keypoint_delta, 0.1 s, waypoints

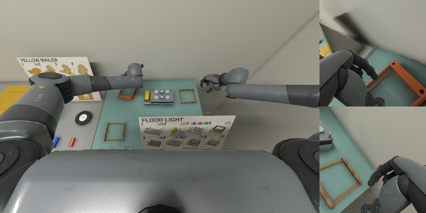R 302 562 438, 1 100 1, -41 0 91, 22, tips 17 20 123, 26 73 125, 6 44 75, -13 40 66. L -240 617 509, -6 100 2, 94 6 -33, 23, tips 17 -19 124, 26 -73 125, 6 -44 75, -13 -40 67. Base. Head 0 62. Camera 689, 0 88 47, 100 0 0

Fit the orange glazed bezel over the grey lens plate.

R499500500500500504503500495t500500500i500501500m500500498r500501499 L500500500514501494486499505t499516500i502482498m500493514r500499507 B500500500 E500500
